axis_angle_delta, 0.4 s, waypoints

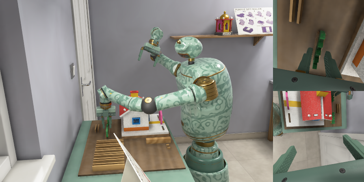R 353 -226 1199, 38 28 -88, 89 14 42, 110. L 641 73 870, 0 -1 -100, -100 2 0, 28. Base. Camera 566 1457 1479, -8 -96 -28, -100 9 -3

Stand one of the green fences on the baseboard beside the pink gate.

right gripper: 11.0
left position: 0.0 0.0 -2.0; rotation: 0.75 -0.62 -0.21 0.6; gripper: 2.9
base: 0.0 0.0 0.0
